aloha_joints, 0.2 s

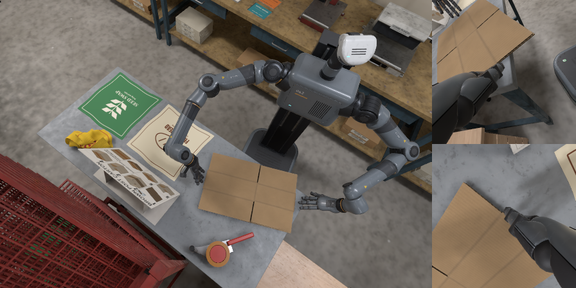R joints 46 66 -57 61 -61 83 -108, 564 -266 117, -22 93 -30, 6 -30 -95, 26, tips 58 103 74, 33 140 101, 6 153 102, -22 144 97. L joints -3 66 -16 121 80 -69 -47, 415 292 20, -4 16 -99, -22 96 17, 26, tips 58 -104 74, 33 -140 101, 6 -153 101, -22 -145 97. Torso joints 660. Base. Camera 921 -151 1299, -40 -13 -91, -45 89 7
[-0.046, 1.152, -0.275, 2.116, 1.397, -1.199, -0.828, 0.27, 0.058, -0.104, 0.074, 0.033, -0.140, 0.101, 0.006, -0.153, 0.101, -0.022, -0.145, 0.097, 0.809, 1.146, -0.993, 1.058, -1.060, 1.456, -1.882, 0.28, 0.058, 0.103, 0.074, 0.033, 0.140, 0.101, 0.006, 0.153, 0.102, -0.022, 0.144, 0.097, 0.660, 0.000, 0.000, 0.000]

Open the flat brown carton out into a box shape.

[-0.042, 1.144, -0.288, 2.110, 1.386, -1.194, -0.830, 0.27, 0.058, -0.104, 0.074, 0.033, -0.142, 0.097, 0.006, -0.153, 0.102, -0.022, -0.145, 0.097, 0.807, 1.143, -0.993, 1.056, -1.061, 1.453, -1.885, 0.28, 0.058, 0.103, 0.074, 0.034, 0.142, 0.097, 0.006, 0.153, 0.102, -0.022, 0.144, 0.097, 0.660, 0.000, 0.000, 0.000]
